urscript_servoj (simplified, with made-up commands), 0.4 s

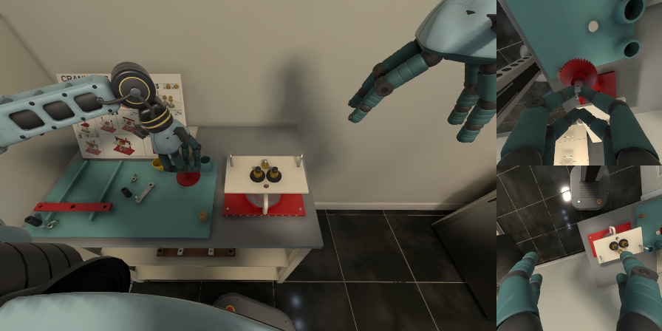R joints 152 28 -120 94 -38 95 142, 403 -118 420, 0 0 -100, 0 100 0, 112, tips 19 -66 131, 19 66 131, -19 66 131, -19 -66 131. L joints 107 82 -102 126 -76 82 43, 379 263 190, 1 -25 -97, 100 0 1, 2, tips 19 7 130, 19 -11 131, -19 -5 130, -19 5 130. Torso joints 731. Base. Camera 126 24 585, 60 19 -78, 30 -95 0
right: servoj([2.6527, 0.4969, -2.1015, 1.6321, -0.6699, 1.6496, 2.4789])
right: rq_move(0)
right: set_thumb([0.019, -0.066, 0.131])
right: set_index([0.019, 0.066, 0.131])
right: set_middle([-0.019, 0.066, 0.131])
right: set_ring([-0.019, -0.066, 0.131])
left: servoj([1.8617, 1.4366, -1.7879, 2.1933, -1.3221, 1.4235, 0.7448])
left: rq_move(252)
left: set_thumb([0.019, 0.007, 0.130])
left: set_index([0.019, -0.011, 0.131])
left: set_middle([-0.019, -0.005, 0.130])
left: set_ring([-0.019, 0.005, 0.130])
set_torso([0.731])
set_base([0.000, 0.000, 0.0000])

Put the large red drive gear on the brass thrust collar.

right: servoj([2.6523, 0.4985, -2.1012, 1.6333, -0.6703, 1.6490, 2.4789])
left: servoj([1.9691, 1.0574, -1.7044, 2.0036, -1.2017, 1.4427, 1.0847])
left: rq_move(255)
left: set_thumb([0.019, -0.013, 0.120])
left: set_index([0.019, 0.020, 0.112])
left: set_middle([-0.019, 0.021, 0.112])
left: set_ring([-0.019, -0.022, 0.112])
set_base([0.000, 0.000, 0.0001])
